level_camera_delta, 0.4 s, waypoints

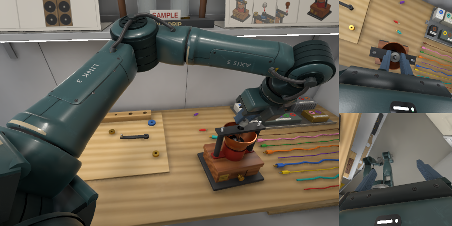R 394 177 -43, 0 100 0, 82 0 -57, 110. L 210 275 363, -10 88 46, 98 0 22, 25. Base. Head 35 35. Camera 1257, 0 58 82, 100 0 0

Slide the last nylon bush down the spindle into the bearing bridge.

L499507500500500500475 B500500500 E500500
